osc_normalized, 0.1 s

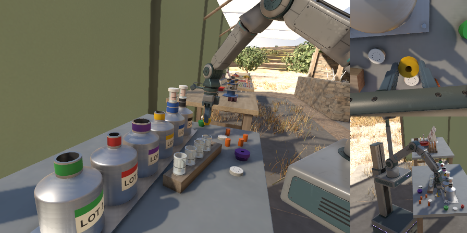R 643 -6 89, 1 0 -100, 58 -81 1, 36. Base. Camera 16 622 338, 79 -55 -27, -56 -83 6

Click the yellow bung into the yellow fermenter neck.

[-0.057, 0.107, 0.078, 0.000, 0.000, 0.000, 0.54, 0.000, 0.000, 0.000]
